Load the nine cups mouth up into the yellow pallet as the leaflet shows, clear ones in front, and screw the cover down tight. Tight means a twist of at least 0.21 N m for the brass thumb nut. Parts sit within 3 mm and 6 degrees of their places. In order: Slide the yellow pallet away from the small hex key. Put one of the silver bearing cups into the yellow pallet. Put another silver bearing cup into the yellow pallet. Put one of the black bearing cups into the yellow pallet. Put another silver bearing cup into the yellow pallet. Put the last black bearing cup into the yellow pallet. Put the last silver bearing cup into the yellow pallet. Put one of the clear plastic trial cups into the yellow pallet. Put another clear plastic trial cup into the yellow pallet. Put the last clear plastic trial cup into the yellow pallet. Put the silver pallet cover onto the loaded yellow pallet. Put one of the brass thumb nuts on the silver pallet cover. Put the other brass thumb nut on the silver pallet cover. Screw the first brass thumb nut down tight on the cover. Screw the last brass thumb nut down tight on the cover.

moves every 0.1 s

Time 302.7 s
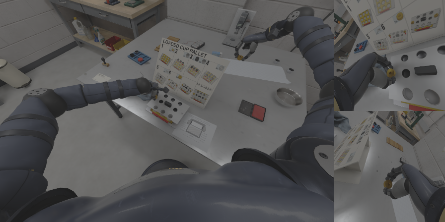C559 R600592395500600500439500580023t514528625i523565625m507567625r490542556l478541551e619555300 L480638361500600499475499403023t516473624i523434625m506435625r490458557l479459552e407569299

L500500500500545499500t498488497
L500500500500539499500r499499499l500499499
L499499500500533499500
L499499501501522499500t499488497
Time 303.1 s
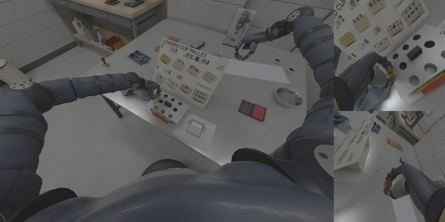C559 R600592395500600500439500580023t514528625i523565625m507567625r490542556l478541551e619555300 L480637361500600499432499426023t515472624i524434625m506434625r490458556l478458551e403562298

L500499501501510499500
hold
hold
L500500501500493500500t499489497r500499500
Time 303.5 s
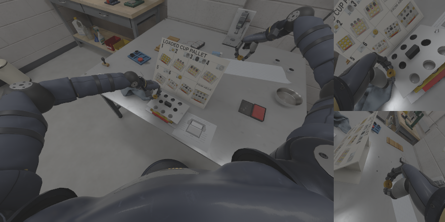C559 R600592395500600500439500580023t514528625i523565625m507567625r490542556l478541551e619555300 L480637361500600500427500432024t515473624i524434625m506434625r490458556l478458551e403562298

L500500500500485500500t500495499i500502499m500502499
L500500500500475500500t500501500i500499500m500499500r500501500e499511497
Rt502511497 L500500500500466500500t501502500i500498500m500498500r500501500
L500500500500458500500t501503500i500496500m500497500
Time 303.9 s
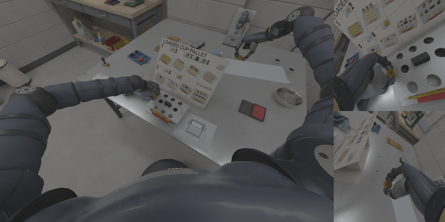C559 R600592395500600500439500580023t515528625i523565625m507567625r490542556l478541551e619555300 L479637361500600500460500408027t514474624i524433625m506432625r490458556l478458551e403566297

L501500500500452500500
L501500500500449500500t500502500
L501500500500448501500m500499500r500500501l500500501e538516511
L500500500500448501500m500499500r500501504l500502504
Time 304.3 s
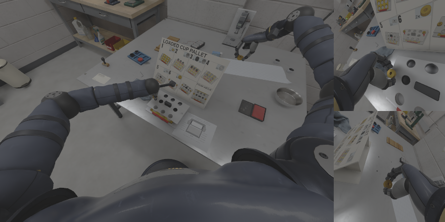C559 R600592395500600500439500580023t515528624i523565625m507567625r490542556l478541551e619555300 L479637362501600500534500406032t514477624i524430625m506430625r490458557l478458551e414574300

L501500499499448501500t500497500i500500501m500502500r500502510l501503509e547509511
L501501498499448501500t501499500i500503501m500505500e550505510
L501500499499449501500
L501501499499456501500t501498500i500501500m501500500e544503503
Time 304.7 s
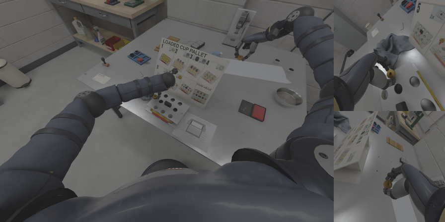C559 R600592395500600500439500580023t515528624i523565625m507567625r490542556l478541551e619555300 L479637362501600501585500447029t515476624i524432626m506434625r490460566l479461560e433578304

L501501498499467501500t501491499i499503499m500502499r500500499l500500499e535496504
Lt501485497i499506498m500505498r500500497l501500497
L500499499500502500500t501482495i499508498m499508497
L499499500500522500500r500500497l501499497e478495501
